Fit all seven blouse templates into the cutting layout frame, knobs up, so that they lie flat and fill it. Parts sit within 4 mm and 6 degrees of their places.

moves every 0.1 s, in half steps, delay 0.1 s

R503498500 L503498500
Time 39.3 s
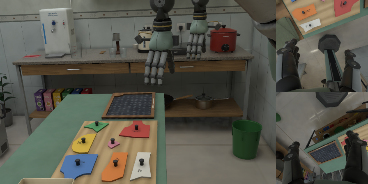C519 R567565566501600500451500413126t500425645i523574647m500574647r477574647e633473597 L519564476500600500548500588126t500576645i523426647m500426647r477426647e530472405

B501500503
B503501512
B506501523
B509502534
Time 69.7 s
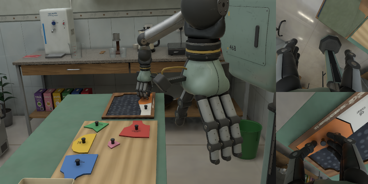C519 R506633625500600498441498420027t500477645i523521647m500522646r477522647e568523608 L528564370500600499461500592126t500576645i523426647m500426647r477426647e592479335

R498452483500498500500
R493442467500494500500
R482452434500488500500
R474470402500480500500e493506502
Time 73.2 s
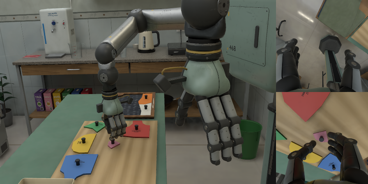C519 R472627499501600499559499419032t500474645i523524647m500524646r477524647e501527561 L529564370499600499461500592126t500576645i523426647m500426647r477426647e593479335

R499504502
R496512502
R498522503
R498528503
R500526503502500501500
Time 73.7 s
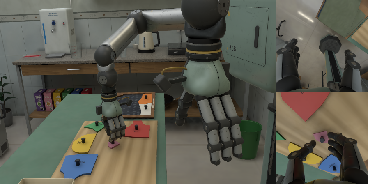C519 R471630499501600499559499419032t500474645i523524647m500524646r477524647e501528560 L529564370499600499461500592126t500576645i523426647m500426647r477426647e593479335

R502516501
R502506501500500500500
hold
hold
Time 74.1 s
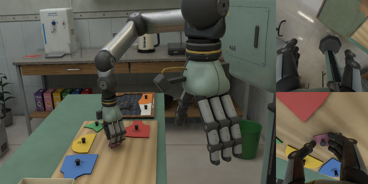C519 R471634500501600500559499419032t500474645i523524647m500524646r477524647e501530559 L528564370499600499461500592126t500576645i523426647m500426647r477426647e593479335

Rt500502500i500498500m500499500r500498500
Rt500506500i500494500m500495500r500494500
Rt500509500i500491500m500492500r500491500
Rt500511500i500494500m500489500r500489500
Rt500505500i500494500m500495500r500495500
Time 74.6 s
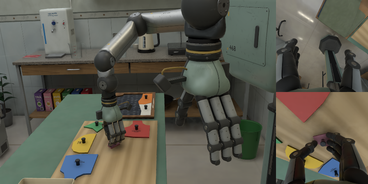C519 R471634500501600500559499419019t500481645i523517647m500518647r477517647e501530559 L528564370499600499461500592126t500576645i523426647m500426647r477426647e593479335

Rt500505500i500495500m500495500r500495500
Rt500502499i500498499m500500499r500499499
Rt500505498i500498499m500498499r500498499
hold
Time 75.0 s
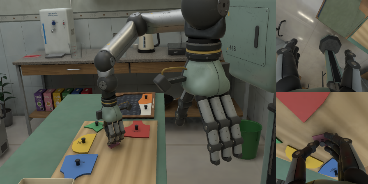C519 R471634500501600500559499419014t500484645i523513647m500516647r477513646e501530559 L528564370499600499461500592126t500576645i523426647m500426647r477426647e593479335

R503490500t500505498i500498499m500496499r500498499
R503480500t500504499m500495499
R502464501
R502456501t500503499r500499500
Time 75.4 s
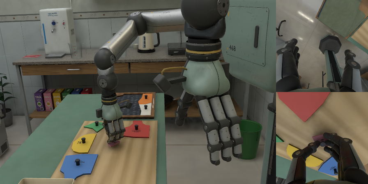C519 R471630500501600500559499419012t500486644i523512645m500516647r477511645e501528560 L528564370500600499461500592126t500576645i523426647m500426647r477426647e593479335

R502462501
R503474500
R501486498
hold
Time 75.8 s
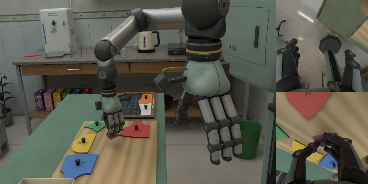C519 R471624500501600500559499419012t500486644i523512645m500516647r477511645e501526561 L529564370499600499461500592126t500576645i523426647m500426647r477426647e593479335

hold
hold
R501488508500502500500e499488502
R500478520500508500500e504474511
R497476543500526500500e514470528
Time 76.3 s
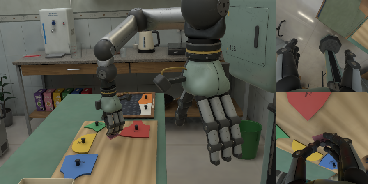C519 R471623501501600500558499418012t500486644i523512645m500516647r477510645e502523562 L528564370500600499461500592126t500576645i523426647m500426647r477426647e593479335

R497480568500544500500
R493488582500560500500
R493494585500572500500m500495498
R494498581500576500500
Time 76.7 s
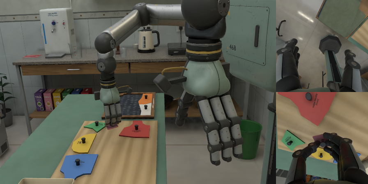C519 R469620513501600500531499405012t500486644i523512645m500516647r477510645e507521570 L529564370499600499461500592126t500576645i523426647m500426647r477426647e592479335

R495498576500576500500
R496498572500576500500
R495498569500576500500e529502532
R493498565500576503500e525500529
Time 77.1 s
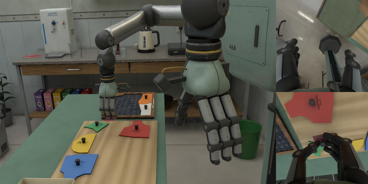C519 R467619530501600499473500404011t500486644i523512645m500515646r477510645e515523580 L528564370499600499461500592126t500576645i523426647m500426647r477426647e592479335

R495498566502578501500e524502525
R495498566500578500500e520504523
R497500568500576500500e522506521
R497500570500576500500e523504520
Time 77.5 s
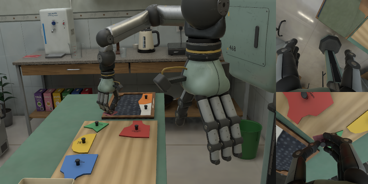C519 R465619547500600499419500441011t500486644i523512645m500515646r477510645e523524588 L528564370499600499461500592126t500576645i523426647m500426647r477426647e592479335

R493500572499576502500e524506518
R492502577500576503500e520504517
R494510581502574501500
R495526574500564500500
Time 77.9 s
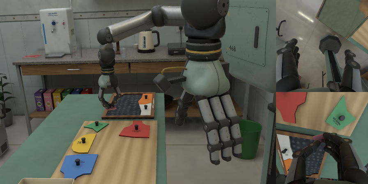C519 R463620561500600499401500488011t500486644i523512645m500515646r477510645e527525591 L528564370500600499461500592126t500576645i523426647m500426647r477426647e593479335

R497540560500550500500
R499538534502528501500
R500528510502510501500
R503516500
